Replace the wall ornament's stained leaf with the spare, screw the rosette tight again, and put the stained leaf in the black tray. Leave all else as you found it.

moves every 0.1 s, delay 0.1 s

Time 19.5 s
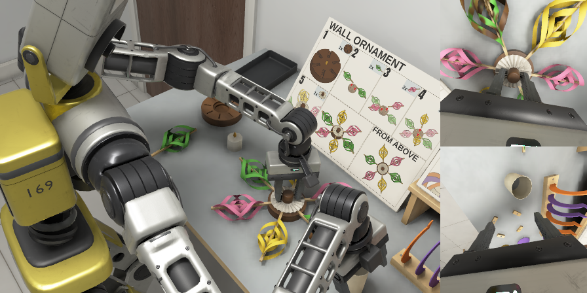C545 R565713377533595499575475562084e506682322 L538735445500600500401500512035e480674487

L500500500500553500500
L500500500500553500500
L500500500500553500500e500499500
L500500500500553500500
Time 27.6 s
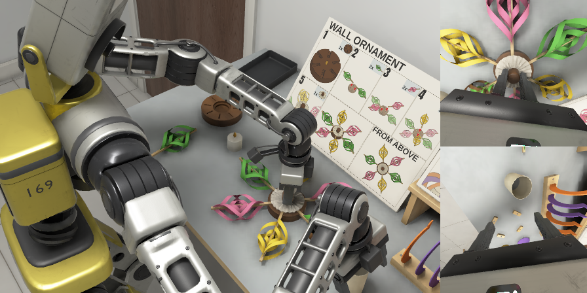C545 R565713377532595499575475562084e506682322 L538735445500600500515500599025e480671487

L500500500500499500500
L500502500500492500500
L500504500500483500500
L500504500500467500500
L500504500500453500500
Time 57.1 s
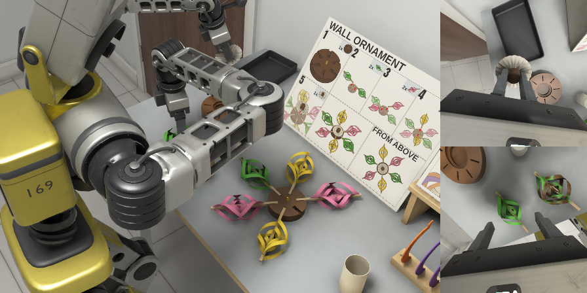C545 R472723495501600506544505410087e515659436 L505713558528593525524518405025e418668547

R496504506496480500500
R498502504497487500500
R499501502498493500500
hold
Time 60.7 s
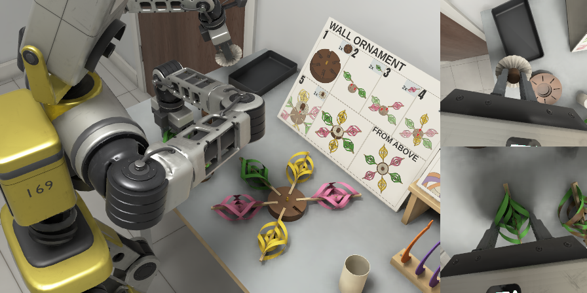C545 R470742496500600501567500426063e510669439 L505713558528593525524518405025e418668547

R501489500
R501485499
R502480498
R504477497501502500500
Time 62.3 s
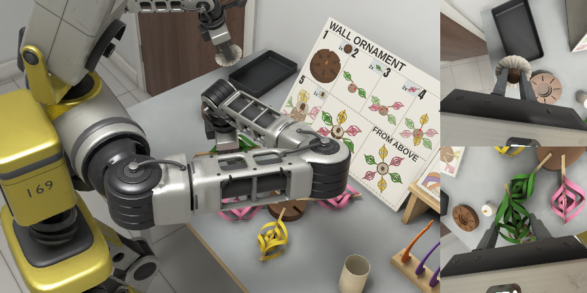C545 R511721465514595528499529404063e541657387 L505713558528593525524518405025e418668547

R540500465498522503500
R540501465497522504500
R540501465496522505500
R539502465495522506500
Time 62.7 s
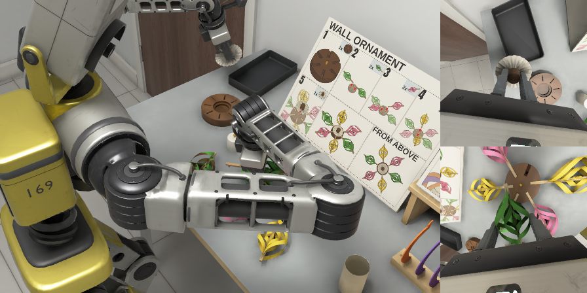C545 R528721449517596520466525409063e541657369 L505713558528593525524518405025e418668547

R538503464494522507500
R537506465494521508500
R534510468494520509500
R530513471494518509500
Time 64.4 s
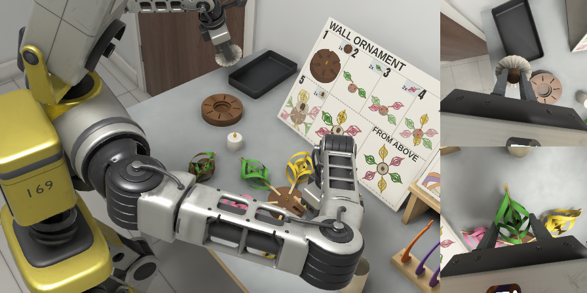C545 R555733424501600500421501439063e538662357 L505713558528593525524518405025e418668547

R502512501
R501510501
R500508500e501499503
R500507500
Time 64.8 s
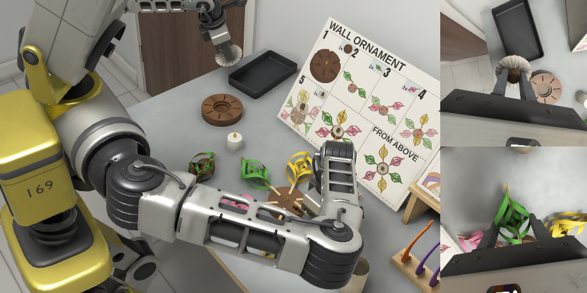C545 R556738425501600500421500438063e538663358 L505713558528593525524518405025e418668547

R501505500
R500505500
R500505500
R500504500
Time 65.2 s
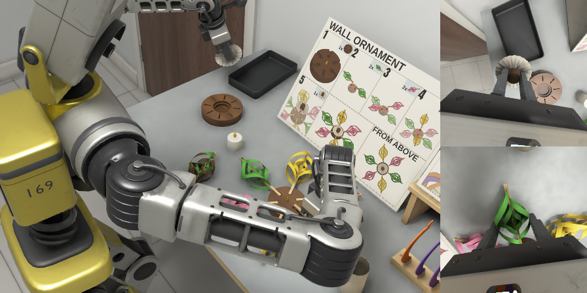C545 R556741425501600500421501438063e538663359 L505713558528593525524518405025e418668547

R500503500
hold
R500502501
R499502501
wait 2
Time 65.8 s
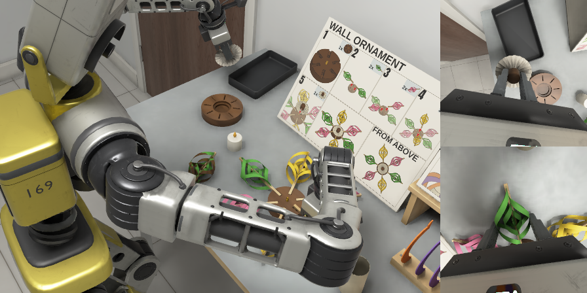C545 R556741425501600500421501438063e538663359 L505713558528593525524518405025e418668547

hold
R500502501
hold
R501502501
R500502501
R500502500
R499502499
hold
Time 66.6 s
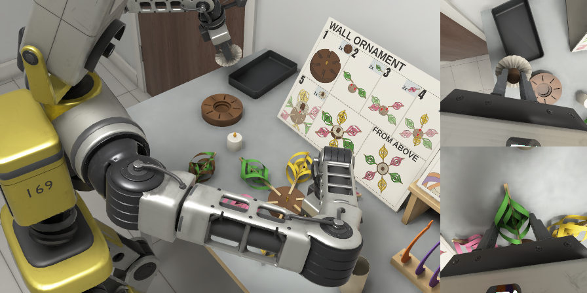C545 R556742425501600500421501438063e538664359 L505713558528593525524518405025e418668547

R499501498
hold
R501501499
R502500500
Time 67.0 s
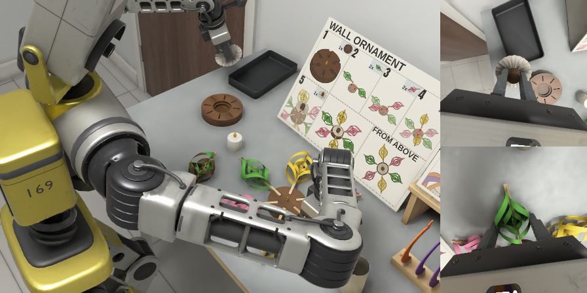C545 R556742424501600500421501438063e538664358 L505713558528593525524518405025e418668547

R502500501
R501500502
R500500503500500500500
hold
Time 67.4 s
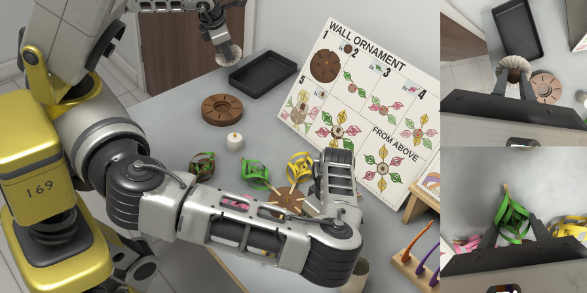C545 R556742425501600500421500438063e539664359 L505713558528593525524518405025e418668547

R499500501
R498500501
R498500500
R498500499
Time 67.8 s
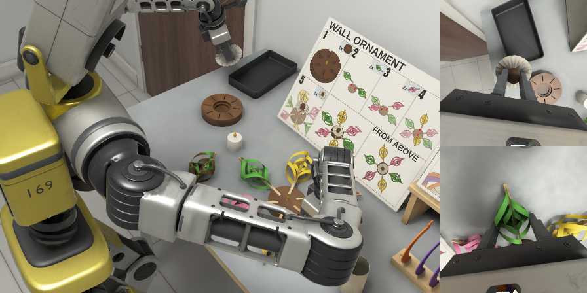C545 R556742425501600500421500438063e539664359 L505713558528593525524518405025e418668547

hold
R501500499
hold
hold
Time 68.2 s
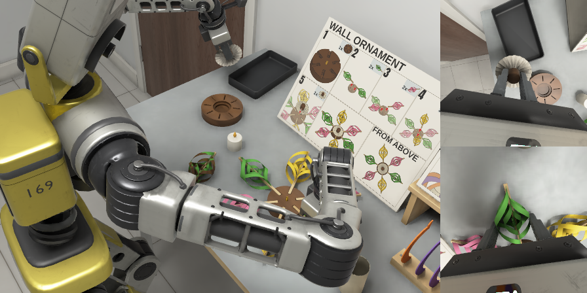C545 R556742425501600500421500438063e538664359 L505713558528593525524518405025e418668547

R501500500
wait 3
R500500500500500500521 L501500495499500500500
L504500488499500501500
L507500478498500501500
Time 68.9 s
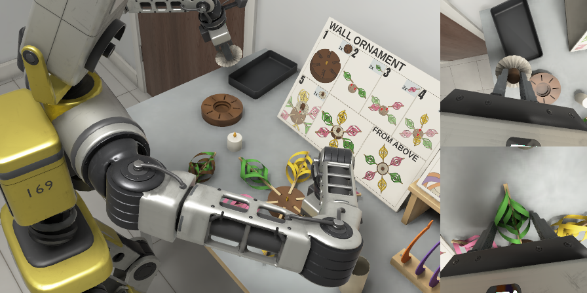C545 R556742425501600500421500438084e538664359 L506713555528593524524517405025e419668546

L509501470498500501500
R500496500 L512501461497500500500
R500491500 L515501455496501499500
R500484499 L516501452496501498500
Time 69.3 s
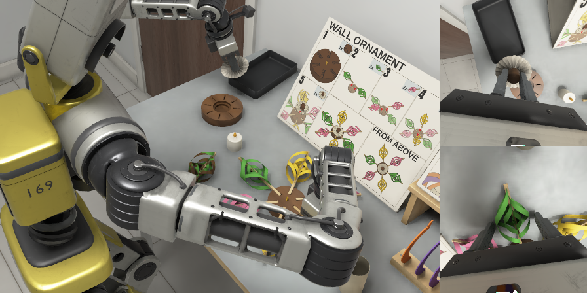C545 R556740425501600500421500438084e538663359 L511714539528594520524513404025e426670545

R500478498 L516501451496501498500e522503493
R502472493500500499500 L516501451496501497500
R502469488500500498500 L516500452495501497500
R504468480500500496500 L516501451495501498500
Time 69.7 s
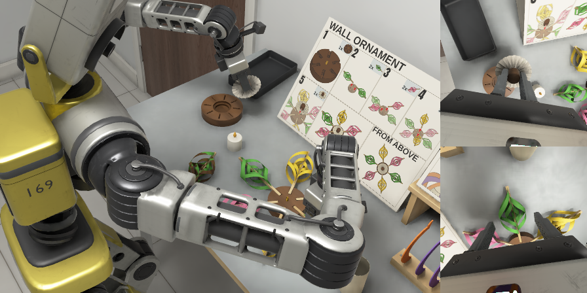C545 R556728422502600500421502438084e537658354 L518714518532594513523506403025e436672541

R506468473499500495500 L516501451496501499500
R507470465499500493500 L515503451496501501500
R508473461500500492500 L514504452496500504500
R508479457500500492500 L513506452496500507500
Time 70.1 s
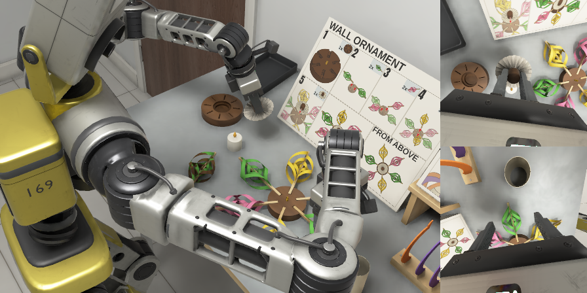C545 R559715408513599500422510438084e530654339 L525715496530595507522500402025e450675533

R509485455499500492500 L513508453496500509500
R509493454499500492500 L512512454497500511500
R509499455499500492500 L511515456497500512500
R508504460500500492500 L509515462497500512500
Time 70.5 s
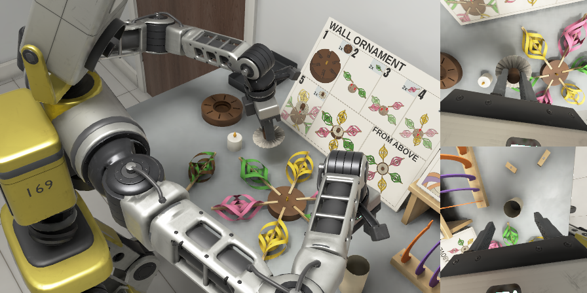C545 R563711388525597499424519438084e517654324 L530720476514599502522499403025e465676518

R507506467500500493500 L506514470498500511500
R505506476499501496500 L504511479499501508500
R503504484499501498500 L502508487499500505500
R501502492500500498500 L501505494499500503500
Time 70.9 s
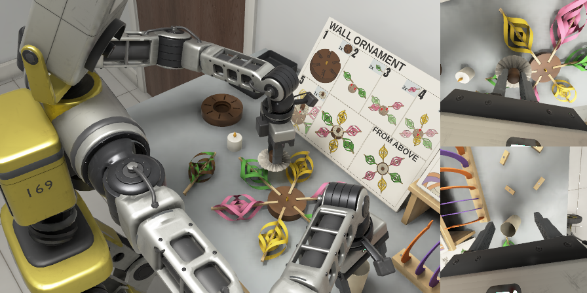C545 R565713376532595499425524438084e509655317 L532725466501600500522500403025e472676507

hold
hold
hold
L502500497
L503501491
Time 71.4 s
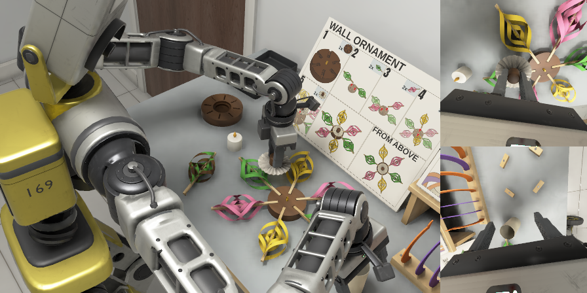C545 R565713376533594499426525438084e508655317 L532726465500600500522500402025e473676505

L506502484
L508502478
L509502473
L510504470
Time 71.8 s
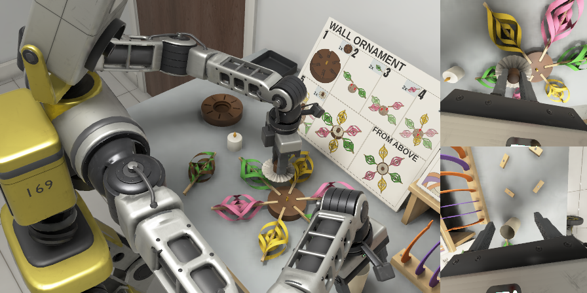C545 R565713376533594499426525438084e508655317 L535727457500600500522500402025e476676497

L509505473500500499500
L507507479
L505508487
L503509493
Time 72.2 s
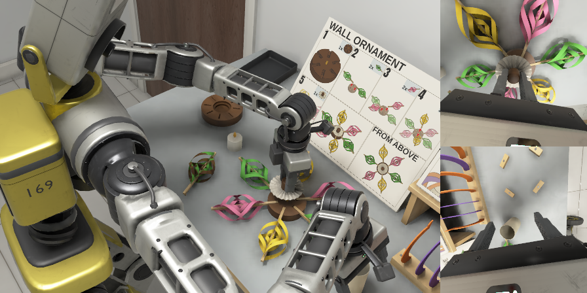C545 R565713376533594499426525438084e508655317 L538729447500600500522500402025e479675487

L501509497
L500509499
L500508500
L500506500
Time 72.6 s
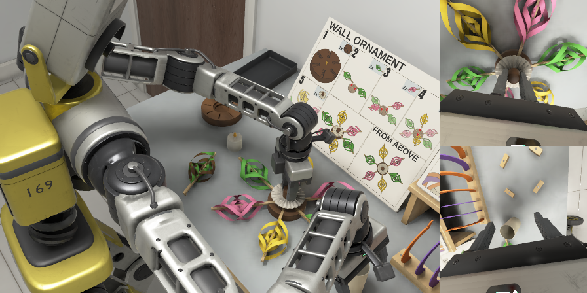C545 R565713376533594499426525438084e508655317 L539733446500600500522500402025e479677486

L500504500
L500502500
L500501500
hold
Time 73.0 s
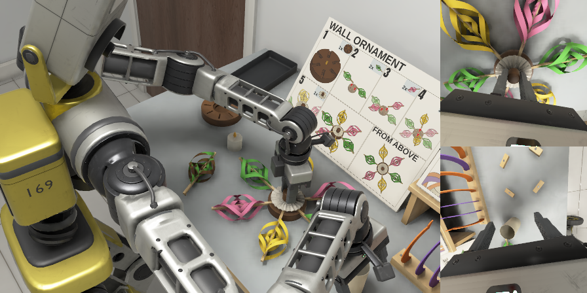C545 R565713376533594499426525438084e508655316 L539735445500600500522500402025e479677486

hold
L500503500
L500504500500501500500
L500505500500507500500
L500505500500517500500
L500505500500531500500
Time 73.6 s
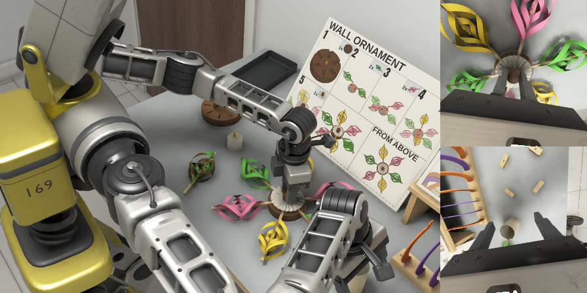C545 R565713376533594499426525438084e508655317 L539735445501600500510500400025e479677486

L500505500500543500500
L500505501500549500500
L500505501500550500500
L500505501500550500500
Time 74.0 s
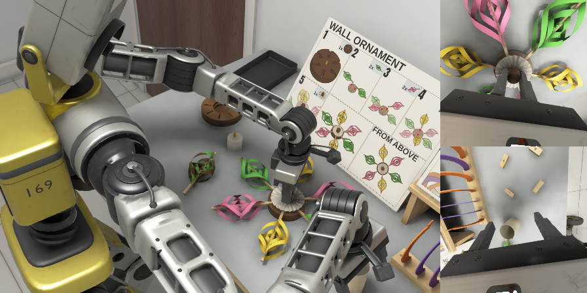C545 R565713376533594499426525438084e508655316 L539735445501600500444500417025e479675487

L500505501500550500500
L500505501500550500500
L500505501501550500500
L500505501501550500500
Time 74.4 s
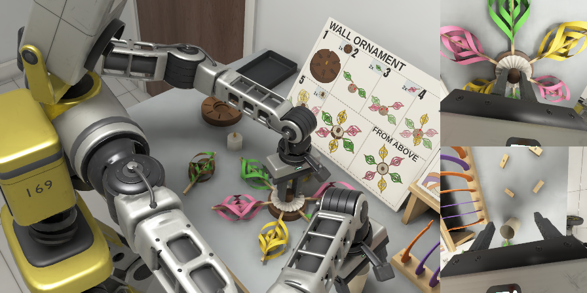C545 R565713376533594499426525438084e508655316 L539735445500600499403500477025e480673487

L500505501500550500500e501501499
L500505501500549500500e500503499
L500505501500549500500
L500505501500550500500
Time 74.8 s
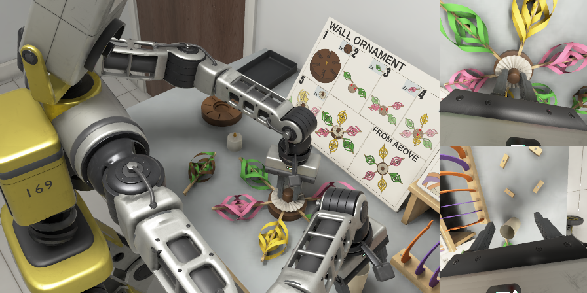C545 R565713376533594499426525438084e508655316 L539735445500600499413500549025e480673487

L500505501500550500500
L500505501500550500500
L500505501500550500500
L500505501500550500500
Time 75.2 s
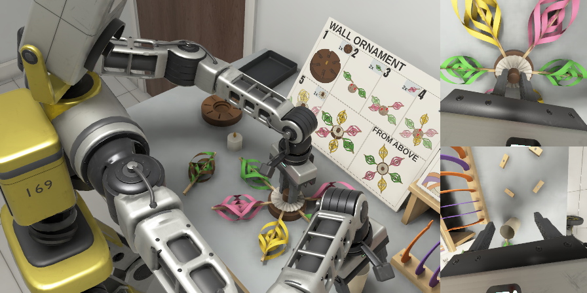C545 R565713376533594499426525438084e508655317 L539735445500600499469501595025e480671487

L500505501500548500500
L500505500500537500500
L500505500500524500500
L500503500500512500500
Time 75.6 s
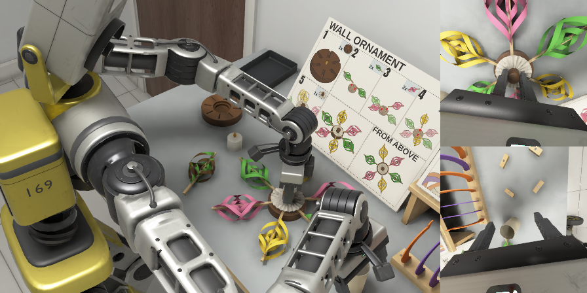C545 R565713376533594499426525438084e508655317 L539735445500600500524500597025e480670487

L500501500500504500511
hold
hold
L500500501
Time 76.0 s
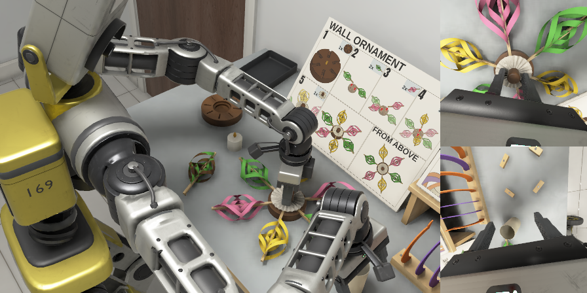C545 R565713376533594499426525438084e508655317 L539735445500600500527500596036e480670487

L500500501500497500500
L500500500500479500500
L500500500500459500500
R500500500 L500500500500449500500
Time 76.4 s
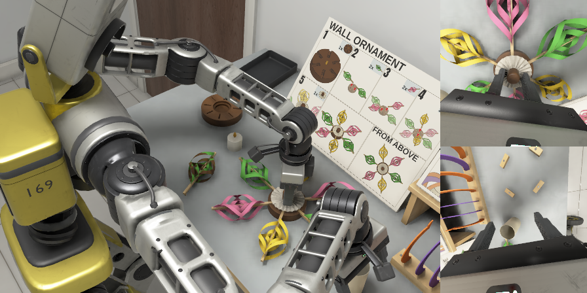C545 R565713376533594499426525438084e508655316 L539735446500600500496500600036e480670487

L500500500500448500500
L500500500500448500500e500506499
L500500500500448500500
L500500500500448500500
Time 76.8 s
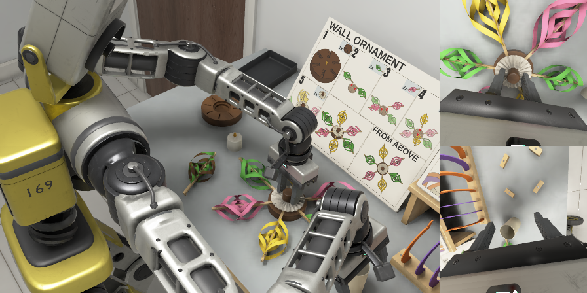C545 R565713376533594499426525438084e508655316 L539735446500600499426500567036e480672487

L501500500500448500500
L500500500500448500500
L500500499500448500500
L500500500500447500500
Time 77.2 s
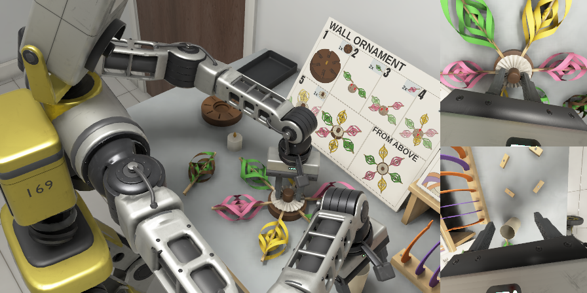C545 R565713376533594499426525438084e508655317 L539735446500600500400500495036e480673487

L500500500500447500500
L500500500500448500500
L500501500500448500500e498508498
L500500500500448500500
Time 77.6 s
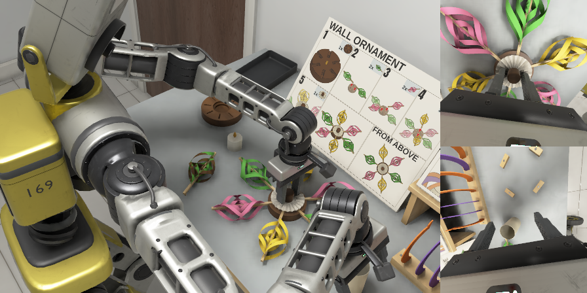C545 R565713376533594499426525438084e508655317 L539735446500600500434500425036e479675487

L500500500500448500500
L500500500500448500500
L500500500500448500500
L500500500500448500500
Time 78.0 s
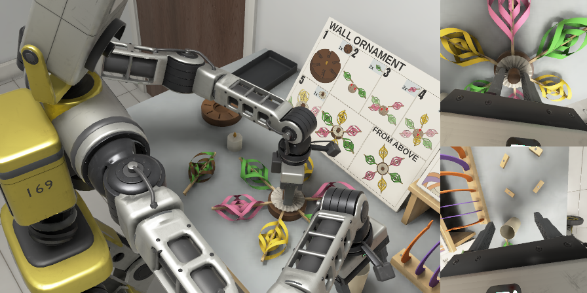C545 R565713376533594499426525438084e508655317 L539735446500600500506500400036e479677486

L500501500501448500500
L500500500500448500500
L500500500500448500500
L500500500500448500500
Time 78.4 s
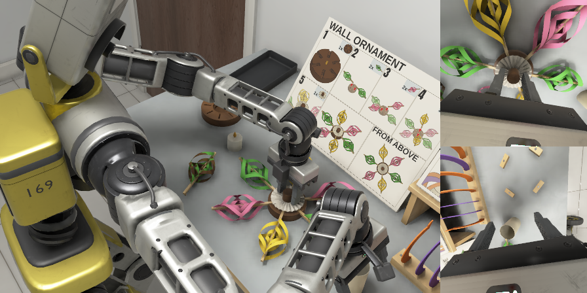C545 R565713376533594499426525438084e508655317 L539735446500600500575500434036e478679485

L500500500500448500500
L500500500500448500500e498508495
L500500500500448500500
L499501499500448500500
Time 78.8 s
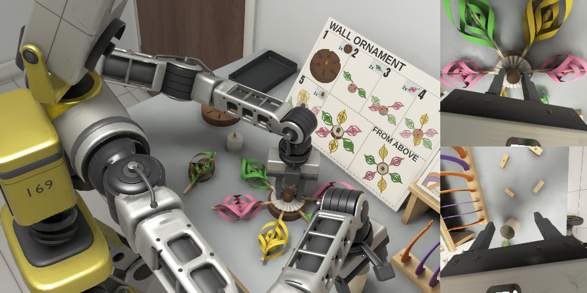C545 R565713376533594499426525438084e508655317 L539735446500600500600500507036e477682484

L500500500500451500500
L500500500500470500500
L500500500500489500500
hold
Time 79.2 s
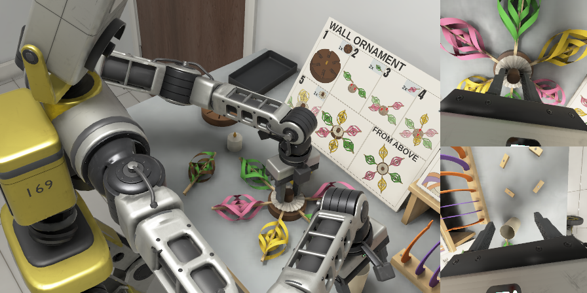C545 R565713376533594499426525438084e508655317 L539735446500600500585500552036e477683483

hold
L500500500500501500464
hold
hold
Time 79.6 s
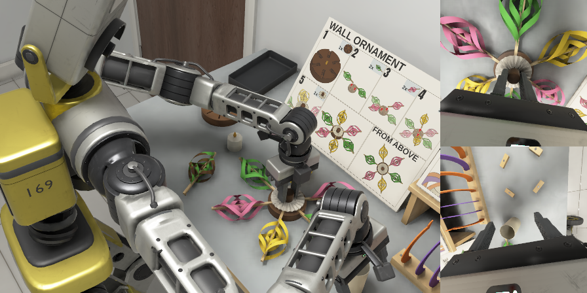C545 R565713376533594499426525438084e508655317 L539735445500600500586500551025e477683483

hold
L500500500500501500500
L500502500500508500500
L500503500500517500500
L500504500500532500500
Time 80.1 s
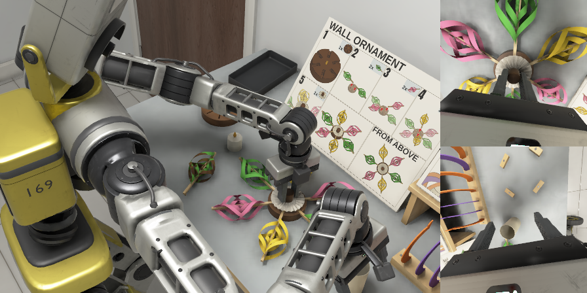C545 R565713376533594499426525438084e508655317 L539735445500600500592500540025e477682483

L500504500500546500500
L500504500500552500500
L500504500500553500500
L500504500500554500500
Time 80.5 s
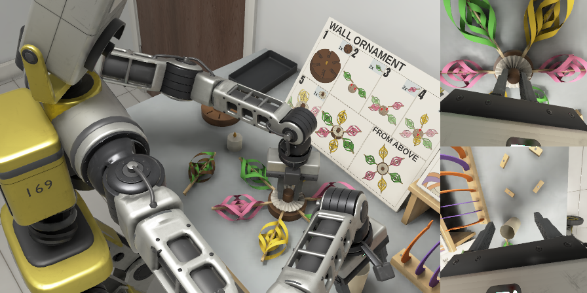C545 R565713376533594499426525438084e508655317 L539735445500600500595500469025e478680485

L500504500500554500500
L500504500500553500500
L500504500500553500500
L500504500500554500500e500500501
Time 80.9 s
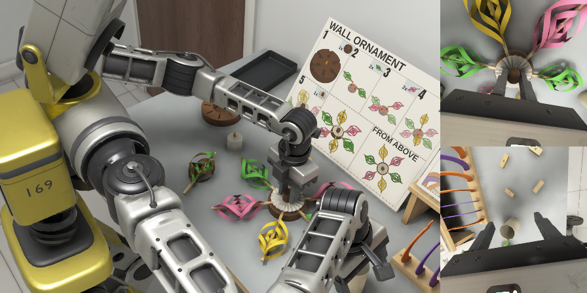C545 R565713376533594499426525438084e508655317 L539735445500600500543500410025e479677486

L500504500500554500500
L500504500500553500500
L500504501500553500500
L500504501500554500500
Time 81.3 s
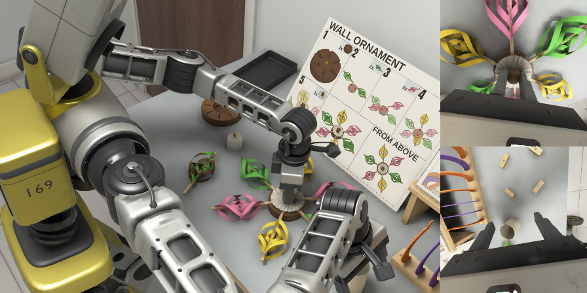C545 R565713376533594499426525438084e508655317 L539735445501600500465500406025e479676486

L500504501500554500500
L500504501500553500500
L500504501500553500500
L500504501500553500500
